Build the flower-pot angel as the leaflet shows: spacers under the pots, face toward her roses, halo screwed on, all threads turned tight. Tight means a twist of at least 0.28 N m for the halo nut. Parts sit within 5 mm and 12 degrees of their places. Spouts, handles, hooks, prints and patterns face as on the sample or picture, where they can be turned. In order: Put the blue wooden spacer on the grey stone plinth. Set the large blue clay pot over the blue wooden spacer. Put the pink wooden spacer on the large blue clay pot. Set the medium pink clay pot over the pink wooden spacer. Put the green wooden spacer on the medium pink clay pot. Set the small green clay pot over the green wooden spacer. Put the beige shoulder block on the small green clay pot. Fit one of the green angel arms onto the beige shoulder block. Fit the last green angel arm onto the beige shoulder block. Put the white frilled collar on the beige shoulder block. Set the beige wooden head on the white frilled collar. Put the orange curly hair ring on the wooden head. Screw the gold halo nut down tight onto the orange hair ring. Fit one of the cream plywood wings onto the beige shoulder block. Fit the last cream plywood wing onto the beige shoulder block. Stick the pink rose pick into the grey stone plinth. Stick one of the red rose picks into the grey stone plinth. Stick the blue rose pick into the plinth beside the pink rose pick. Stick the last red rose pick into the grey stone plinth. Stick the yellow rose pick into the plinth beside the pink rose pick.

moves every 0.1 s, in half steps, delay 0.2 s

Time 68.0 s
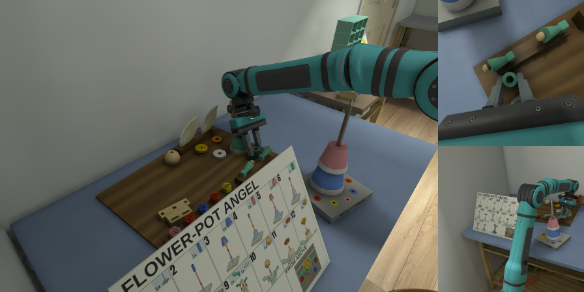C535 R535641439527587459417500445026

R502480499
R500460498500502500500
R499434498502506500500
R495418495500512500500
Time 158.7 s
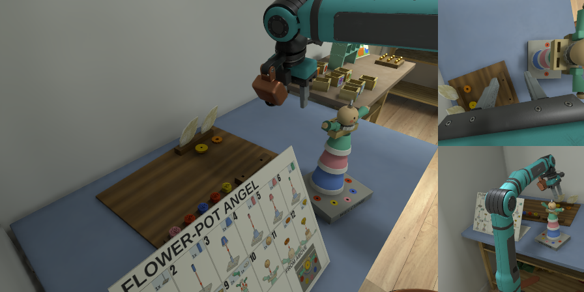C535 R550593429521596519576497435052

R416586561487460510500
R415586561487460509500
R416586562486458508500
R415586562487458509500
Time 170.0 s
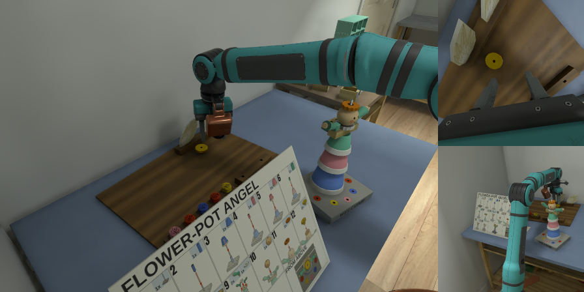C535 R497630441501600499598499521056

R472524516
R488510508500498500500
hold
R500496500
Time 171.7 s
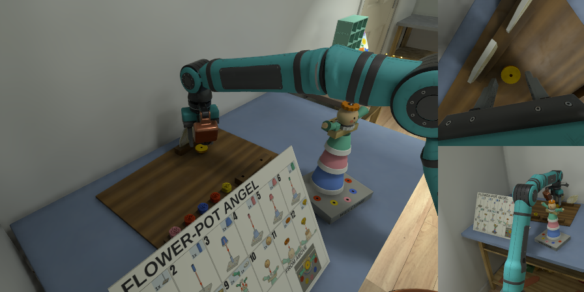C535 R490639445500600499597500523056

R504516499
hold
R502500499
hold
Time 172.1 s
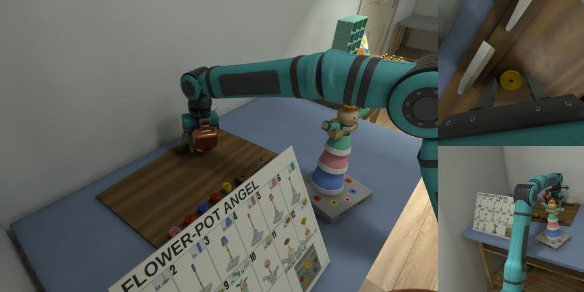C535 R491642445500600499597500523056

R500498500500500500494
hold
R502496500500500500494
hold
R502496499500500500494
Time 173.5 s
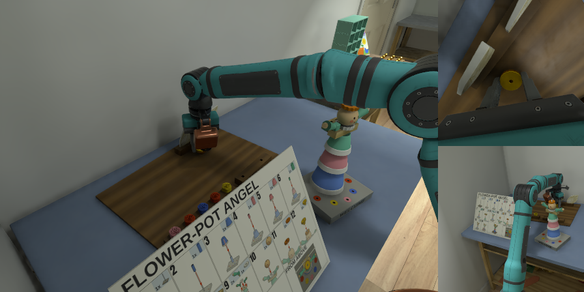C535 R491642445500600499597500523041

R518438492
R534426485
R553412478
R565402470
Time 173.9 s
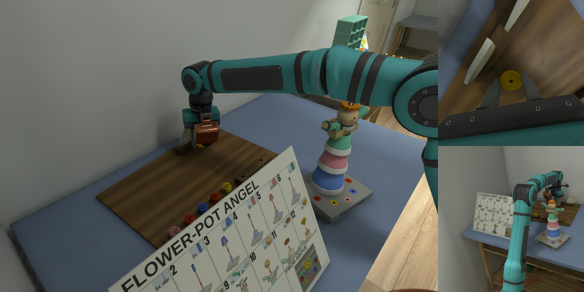C535 R493634444500600499597500523041

R578400465
R587402461
R594410459500500498500
R595412457
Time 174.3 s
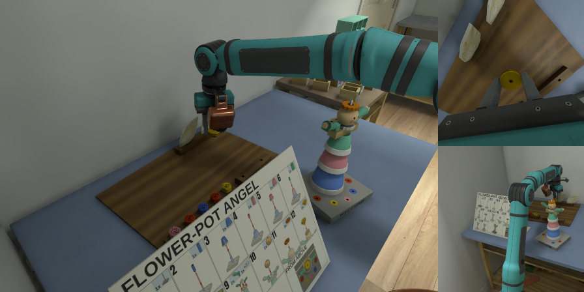C535 R505617438500600499597501523041

R597416455
R599418456
R603422455
R601420454
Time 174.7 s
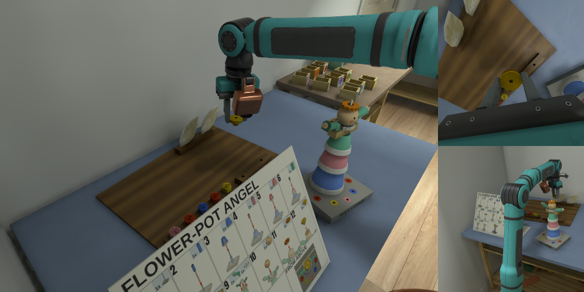C535 R524601430500600500597500523041

R602422452
R601420454
R604422453
R601422454
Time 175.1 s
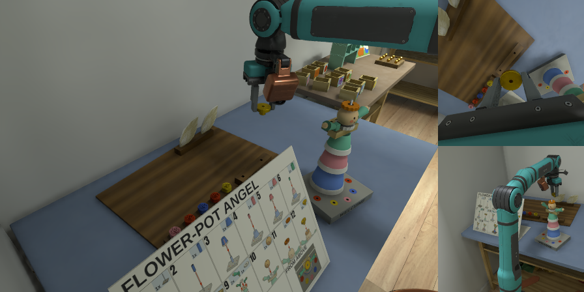C535 R542588422500600500597500523041

R604426453
R606428453
R609432450
R609438450
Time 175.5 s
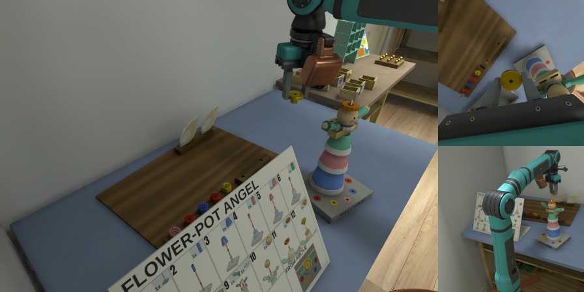C535 R560575414500600500597500523041

R604450451
R595462457
R576476465
R555484474
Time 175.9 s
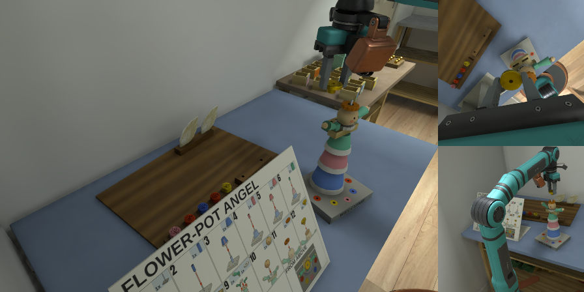C535 R576567407500600500597500523041

R530492485
R514496493498500500500
hold
hold
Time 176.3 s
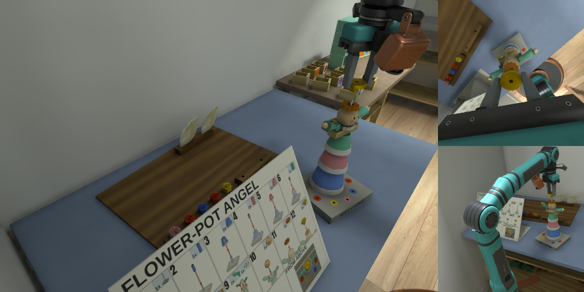C535 R583565403500600499597500523041

hold
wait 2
R501500496
hold
hold
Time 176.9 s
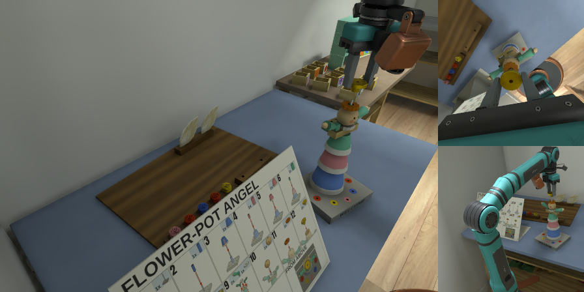C535 R583566403500600499597500523041

hold
R500508498502500500490
R500520498
R500526498
R500522498
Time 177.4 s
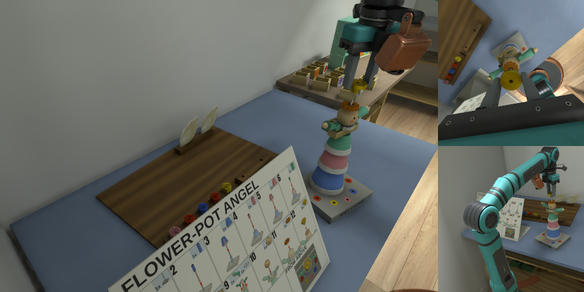C535 R583567403500600499597500523040

R502518500
R502514499
R502514499
R500512498500504500500
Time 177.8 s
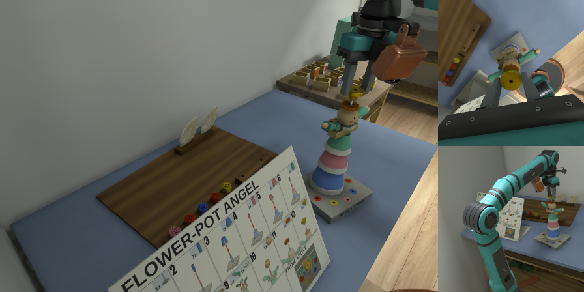C535 R583571403500600499597500523040

R500508498500524500500
R500504498500550500500
R500502498500584500500
R500504498500610500500
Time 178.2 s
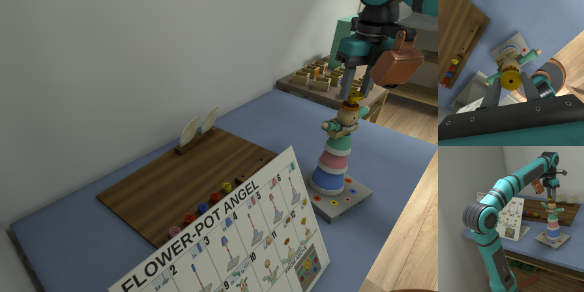C535 R583573403500600500599500511040

R500504498500626500500
R500504498500630500500
R501504497500630500500
R501504497500632500500
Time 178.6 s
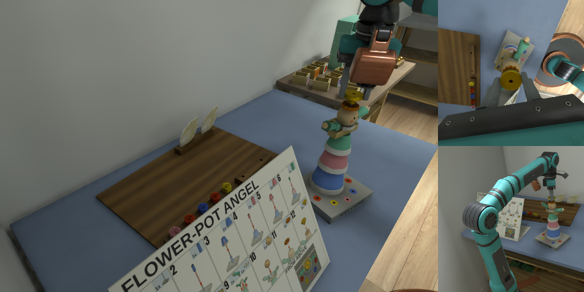C535 R583573403500600499583499445040

R501504499500632500500
R501504498500632500500
R501504498500632500500
R500504498500632500500
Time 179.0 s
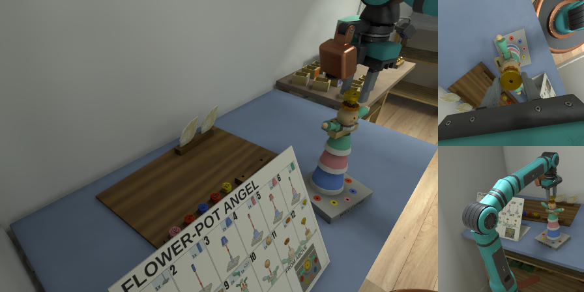C535 R583573403500600499519499402040

R500504498500632500500
R500504498500630500500
R499504498500630500500
R499504498500632500500
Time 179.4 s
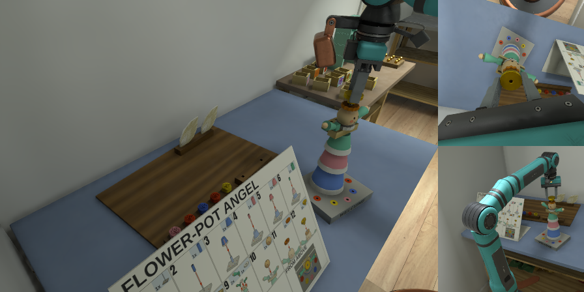C535 R583573403499600500452499412040

R500504500500632500500
R500504500500632500500
R501504498500632500500
R500504498500632500500
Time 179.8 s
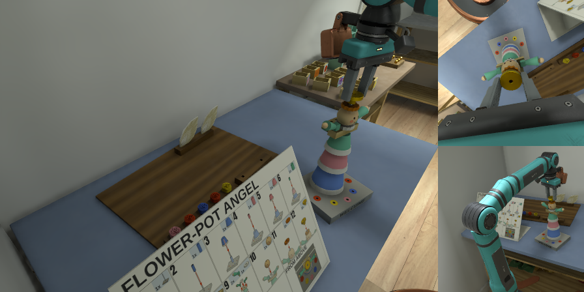C535 R583573403499600500402500482040

R500504498500632500500
R500504500500630500500
R500504500500630500500
R500504500500632500500
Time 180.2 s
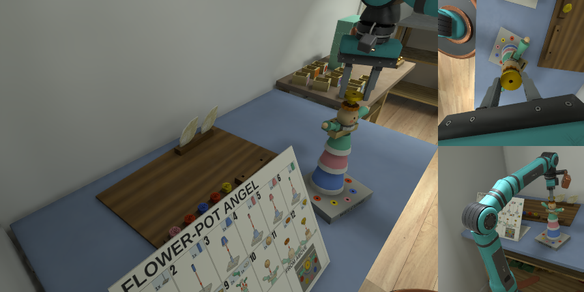C535 R583573403500600501413500549040

R501504499500632500500
R501504498500632500500
R501502498500632500500
R500502498500628500500
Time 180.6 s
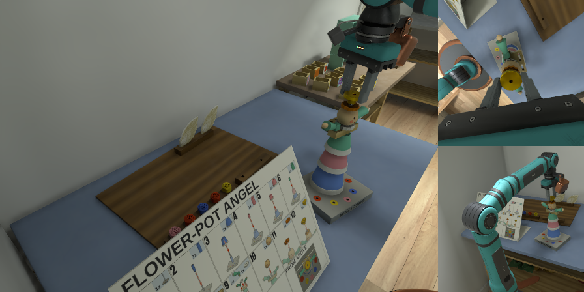C535 R583573403500600501474500596040

R500500498500612500500
R501500498500588500500
R502500499500554500500
hold
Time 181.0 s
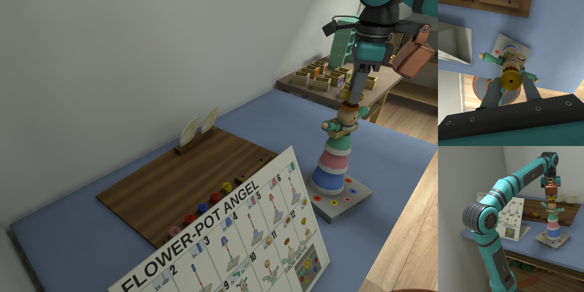C535 R583573403501600500550500587040

R502500499500508500500
hold
hold
R502500499500500500510
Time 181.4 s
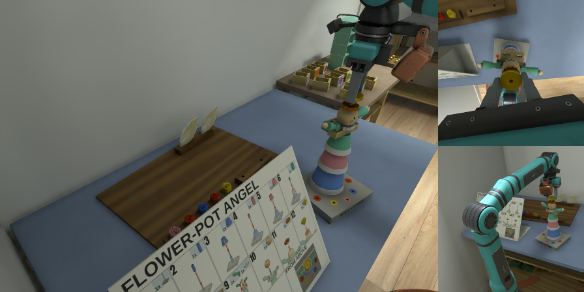C535 R583573403501600500559500581040

hold
hold
R500496497
R500496497500496500500
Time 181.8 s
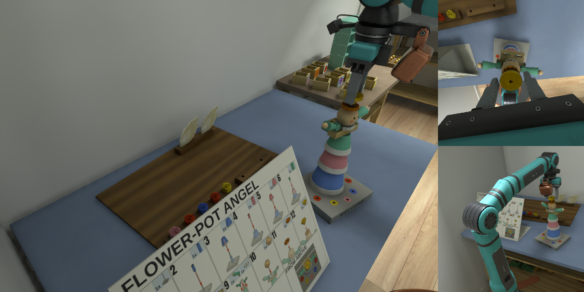C535 R583573403501600500559500581050

R500496497500476500500
R502498499500448500500
R502498499501414502500
R502498499501388502500
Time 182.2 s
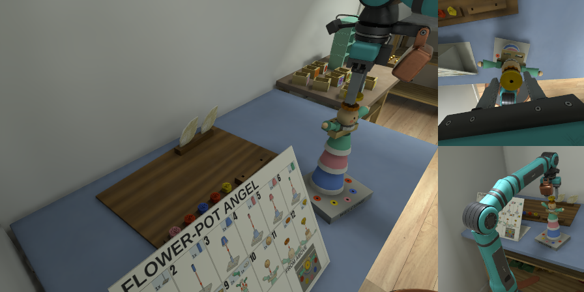C535 R583573403501600500543500590050

R502498499500372500500
R502498498500366500500
R500498498500366500500
R500498498500366500500
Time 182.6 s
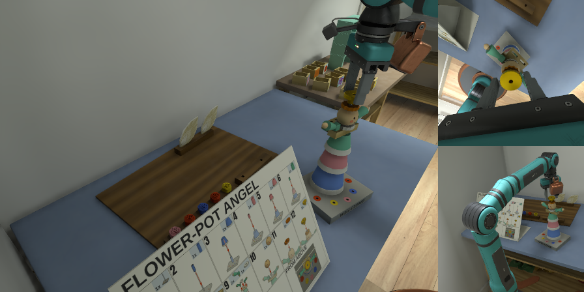C535 R583573403500600500479500598050

R501498498500366500500
R501498498500366500500
R501496499501366501500
R502496499501366502500
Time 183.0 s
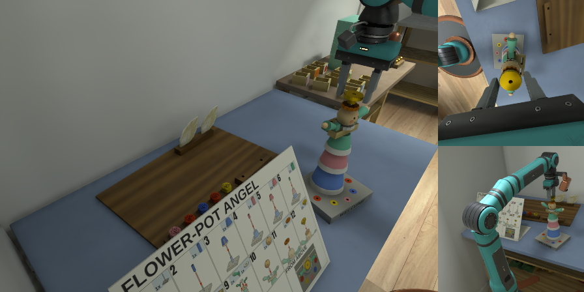C535 R583573403500600500414500551050

R501498497501366502500
R502498498500366500500
R502498498500366500500
R502498499500366500500
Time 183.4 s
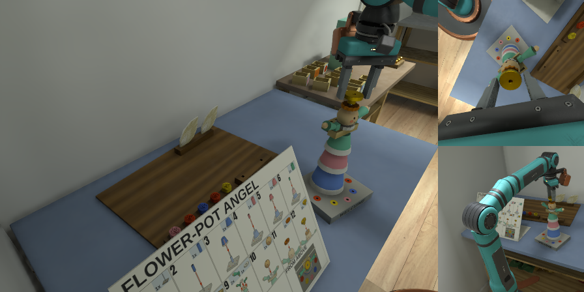C535 R583573403500600500404500473050

R501498498500366500500
R501498498500366500500
R502498499500366500500
R502498499500366500500
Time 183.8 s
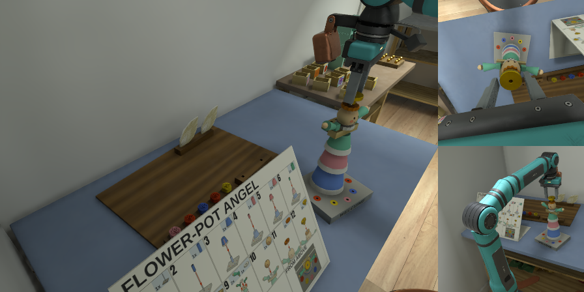C535 R583573403500600500463500407050

R501498498500366500500
R502498498498366500500
R500498498498366500500
R500498500500366500500
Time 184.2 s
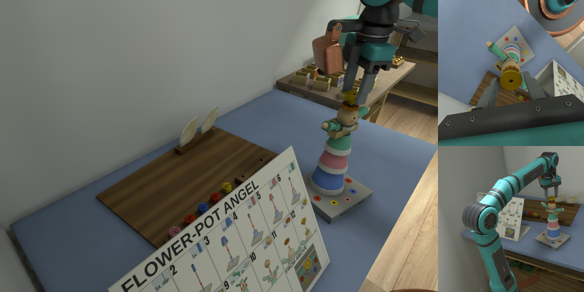C535 R583573403500600500533500406050

R501498498500366500500
R501498499500366500500
R502498499500366500500
R502498499500368500500
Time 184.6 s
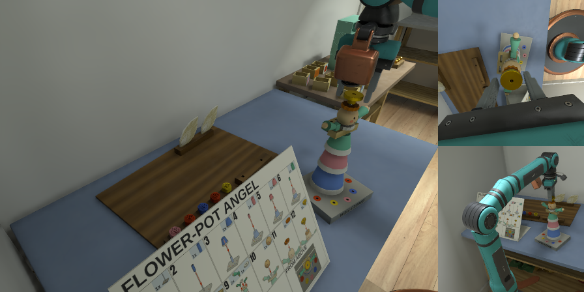C535 R583573403500600500595500469050

R502498498500386500500
R502498498500410500460
R500498498500446500460
R501498498500474500460
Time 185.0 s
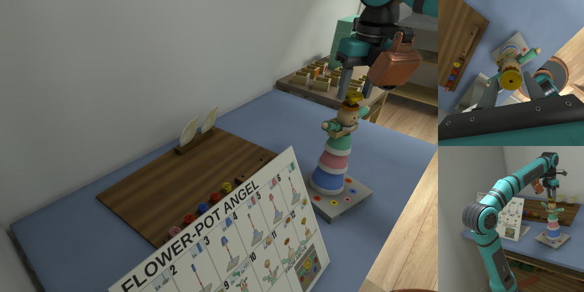C535 R583573403500600500594500534041

R501498498500492500490
R501498498500504500490
R501498498500526500490
R501498498500554500500
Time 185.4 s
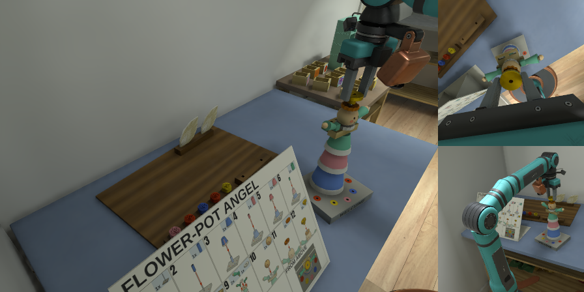C535 R583573403500600500592500539041

R501498498500588500500
R501498498500612500500
R500498498500628500500
R500500498500632500500
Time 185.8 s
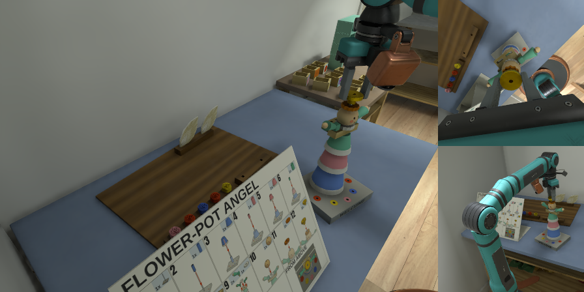C535 R583573403500600500600500496041

R500502498500634500500
R499502498498634501500
R500502497498634501500
R500502497500634500500
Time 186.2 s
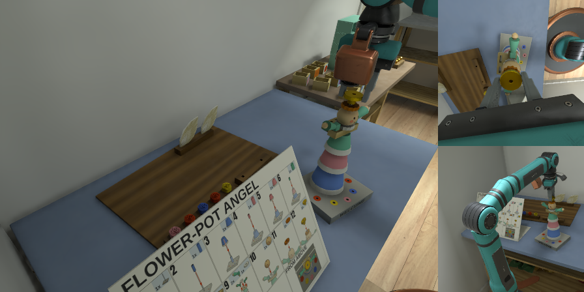C535 R583573403500600500566500425041

R501502498500634500500
R501502498499634502500
R500502498500634502500
R500502498500634500500
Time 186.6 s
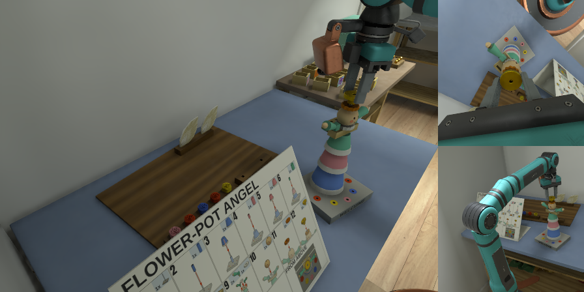C535 R583573403500600500491500400041

R499502498500636500500
R499502498501636502500
R500502500501634502500
R500502500500634500500
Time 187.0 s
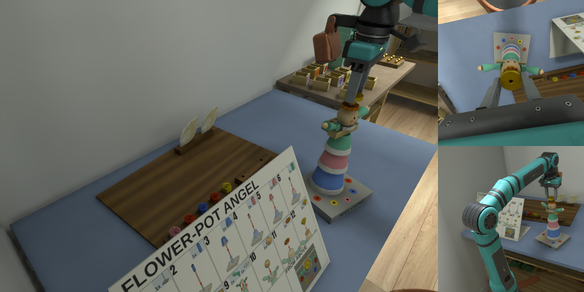C535 R583573403500600500421500439041

R500502500500634500500
R500502500502634500500
R500502500502634500500
R500502500502634500500
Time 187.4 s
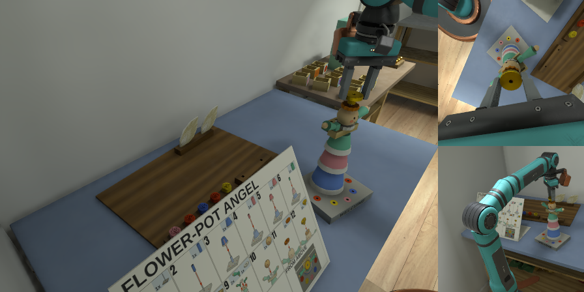C535 R583573403500600500403500526041

R500502500500634500500
R500502500500634500500
R501502499500634500500
R501502498501634498500
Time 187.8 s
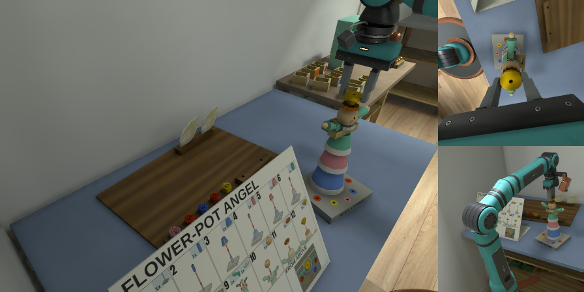C535 R583573403500600500444500583041

R501502498500636500500
R500502498500632500500
R500500498500614500500
R500500498500590500500
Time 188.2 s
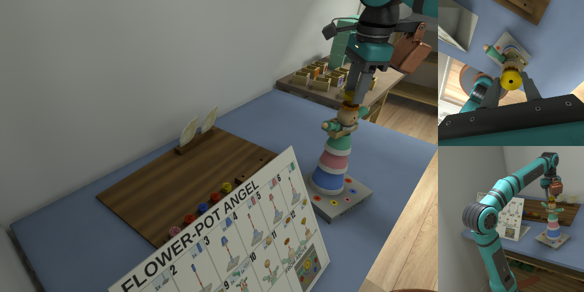C535 R583573403500600500531500595041

R502500499500554500500
R502500499500526500500
hold
hold
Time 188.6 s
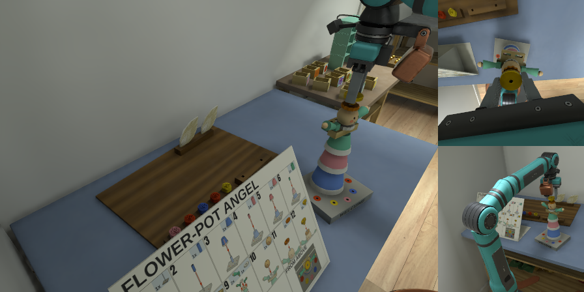C535 R583573403500600500559500581041

hold
R502500499500500500510
R502500499500500500509
hold
hold
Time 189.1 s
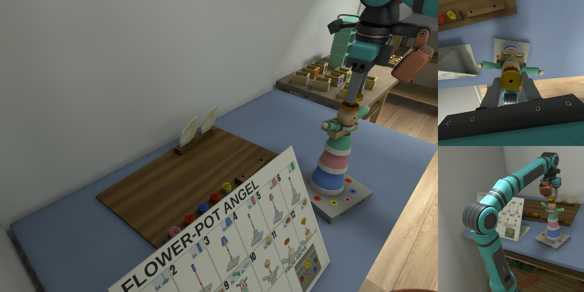C535 R583573403500600500560500580051

R500496497502486499500
R500496497502462499500
R500498497500428500500
R502498499500398500500
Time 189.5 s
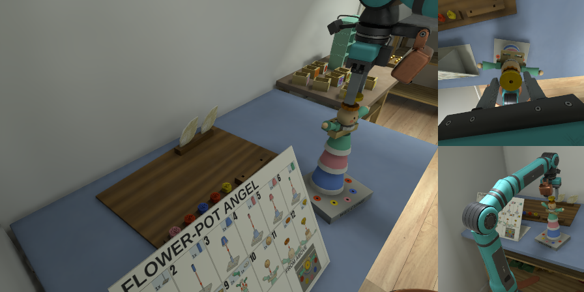C535 R583573403500600500553500585050

R502498499500378500500
R502498499500368500500
R502498498500366500500
R500498498500366500500
